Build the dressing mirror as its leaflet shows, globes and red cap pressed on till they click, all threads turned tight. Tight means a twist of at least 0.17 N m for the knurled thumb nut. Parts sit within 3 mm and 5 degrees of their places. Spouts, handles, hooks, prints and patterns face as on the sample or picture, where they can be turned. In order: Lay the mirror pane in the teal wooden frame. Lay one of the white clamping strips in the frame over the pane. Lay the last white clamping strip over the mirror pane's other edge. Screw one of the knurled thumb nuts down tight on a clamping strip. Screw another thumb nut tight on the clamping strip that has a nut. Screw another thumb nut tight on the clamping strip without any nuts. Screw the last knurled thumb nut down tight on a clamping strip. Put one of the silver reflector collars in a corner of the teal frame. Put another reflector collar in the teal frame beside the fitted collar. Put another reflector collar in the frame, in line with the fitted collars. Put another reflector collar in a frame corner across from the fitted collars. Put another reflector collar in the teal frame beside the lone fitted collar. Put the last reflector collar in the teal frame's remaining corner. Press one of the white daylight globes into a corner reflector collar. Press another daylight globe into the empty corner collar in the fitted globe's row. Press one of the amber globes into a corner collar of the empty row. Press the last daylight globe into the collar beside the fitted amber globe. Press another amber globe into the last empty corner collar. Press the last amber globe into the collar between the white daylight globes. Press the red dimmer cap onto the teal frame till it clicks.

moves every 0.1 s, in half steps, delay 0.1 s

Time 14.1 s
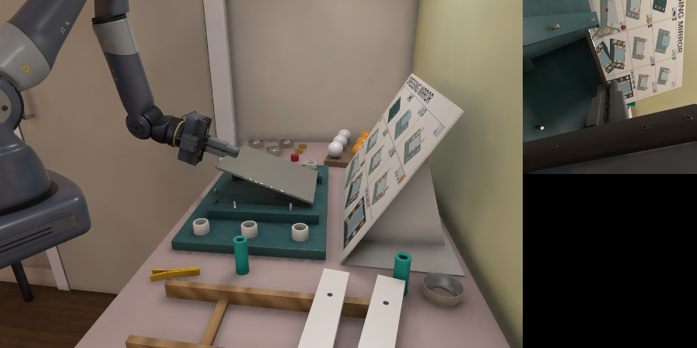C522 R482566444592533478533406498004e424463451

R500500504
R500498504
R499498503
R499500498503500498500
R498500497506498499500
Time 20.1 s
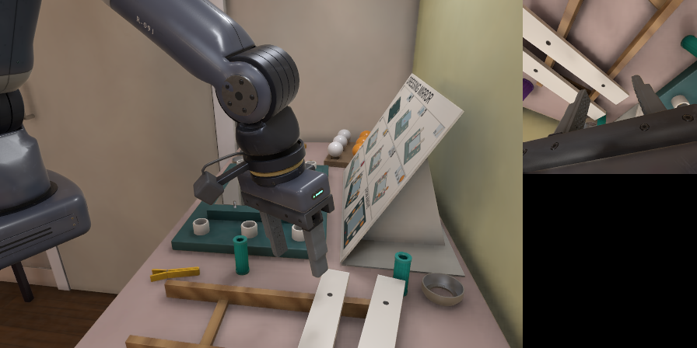C522 R508571347516599505432507573061e440456369

R511500461491462512500
R509500464492468510500
R507500468493472509500
R507498473495476508500
R506500478495480508500
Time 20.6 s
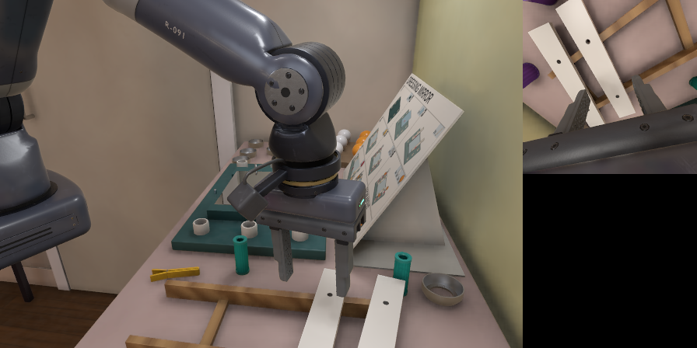C522 R511571337505600502412503547061e445463365

R505500481497484507500
R503500486498488504500
R501498490498492501500
R501498497498496501500
hold
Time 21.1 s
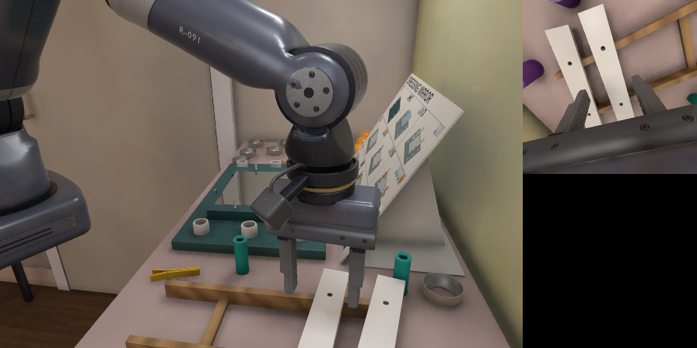C522 R512572332500600500407500536061e447467363

hold
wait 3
R498498504
R496498505
hold
hold
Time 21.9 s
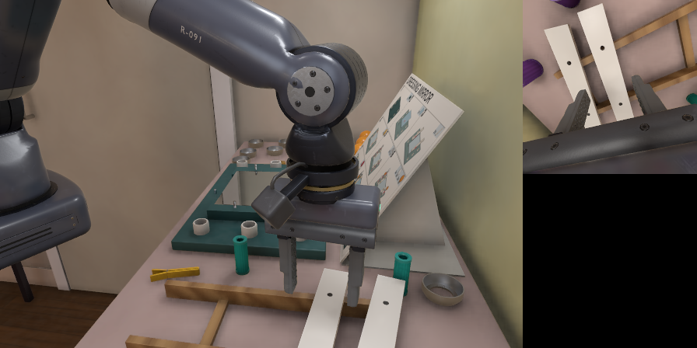C522 R512572333500600500407500536061e447467363

R502516508500500500488
R504534514
R504548514
R502552511
R500548507
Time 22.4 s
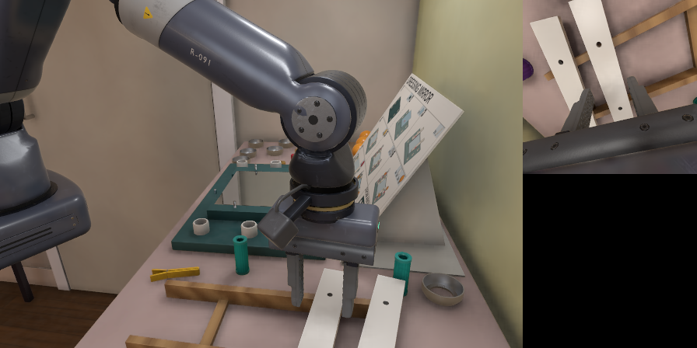C522 R513579335500600500407500536049e449470363

R499538503
R498528501
R498518501
R498508501
hold
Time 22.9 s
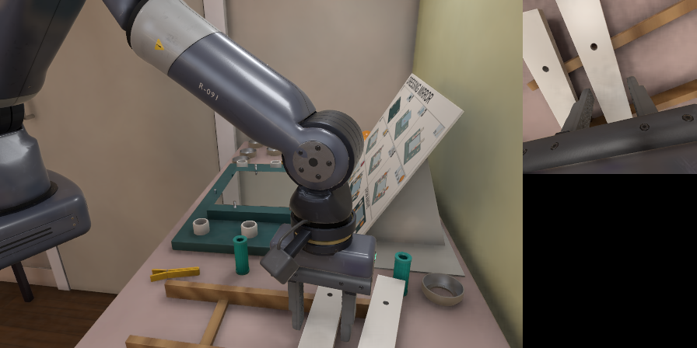C522 R513588336500600500407500536049e453476362

hold
R498498501500500500460
R498498501500500500460
R498498501500500500460
R498498501500500500490
R498494501500500500490
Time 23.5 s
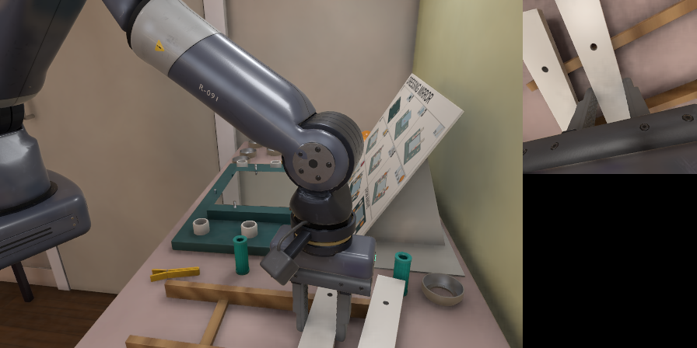C522 R513588336500600500407500536037e453476362

R498476501500500500490
R498450501
R496424505500502500500
R490410515500508500500
R473422549500526500500
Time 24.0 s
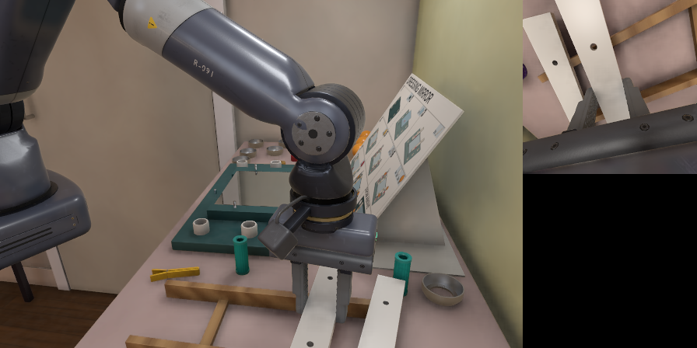C522 R513579336500600500407500537037e450470364

R456444582500546500500
R447468602500558500500
R447486606502560499500
R454498609502560499500
R461500607502560499500
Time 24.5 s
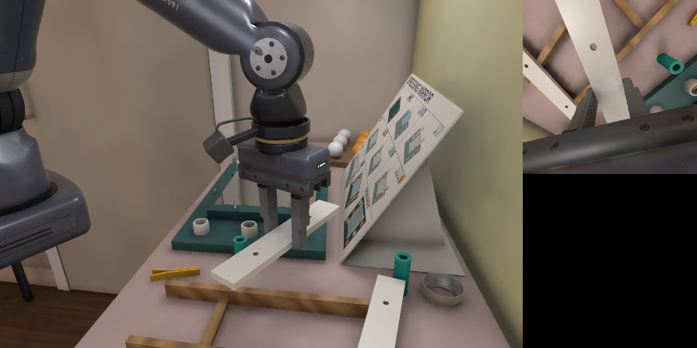C522 R502566357500600500430500571037e439453377

R470500606503558501500
R479498606503556501500
R489498598502552499500
R494498592500548500500
R498500583500544500500
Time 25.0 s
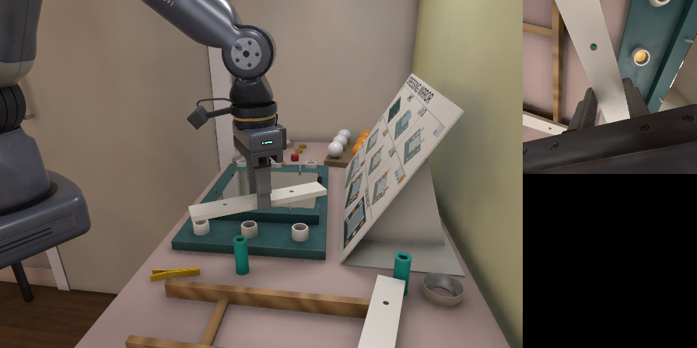C522 R494566385500600500475500597037e434447390

R500500574502538499500
R500502563502532499500
R502502555502528499500
R502502546503524501500
R500504535501518502500
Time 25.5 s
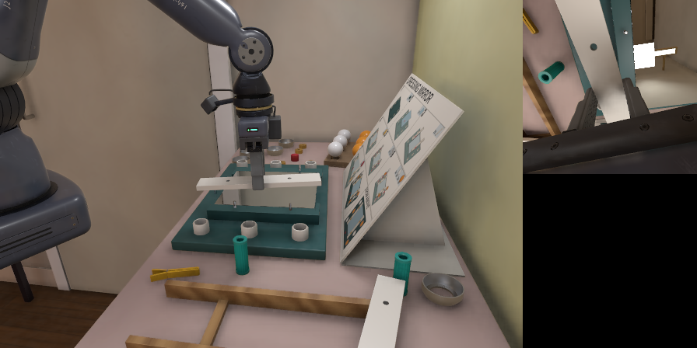C522 R494567404500600500508500600037e435448399

R499506522500512500500
R500508512
R499504505502502499500
hold
hold
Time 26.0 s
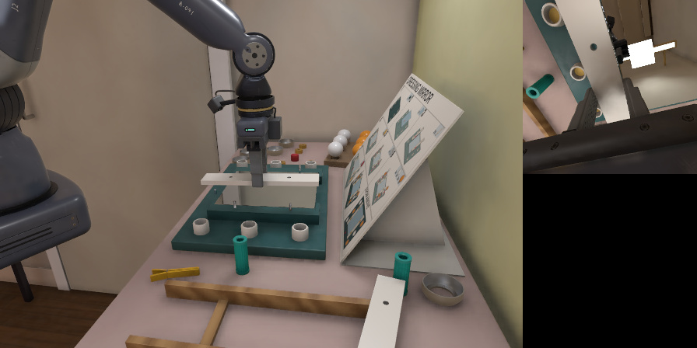C522 R494568409500600500518500598037e436449402

hold
hold
hold
R499500498
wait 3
R499520503
R500542504498502501500
R501550506
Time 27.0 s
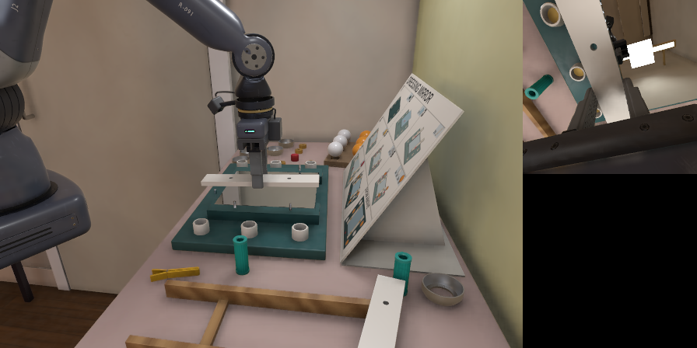C522 R494570409500600500519499598037e437450402

R500544504
R499534503
R500526500
R499520498
R499516498
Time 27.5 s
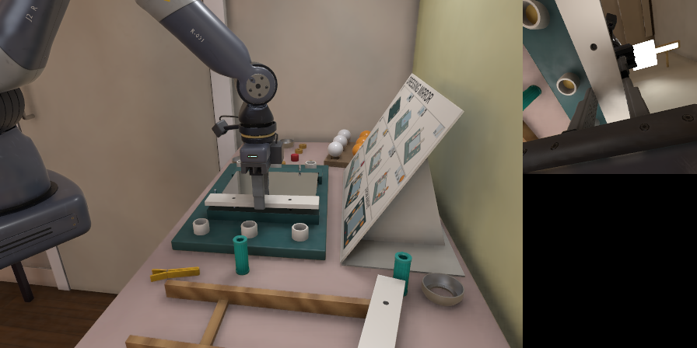C522 R495581411500600500520501598037e444456403

R497510499
hold
hold
R500500500500500500512
hold
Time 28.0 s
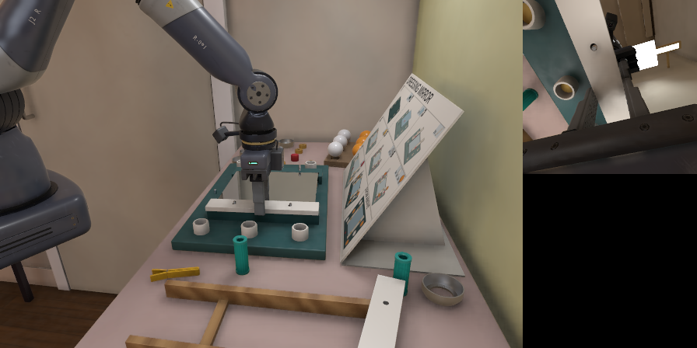C522 R495584410499600500520500598037e445457403

hold
hold
R499496498
R501480495499498498500
R503462486500494500500
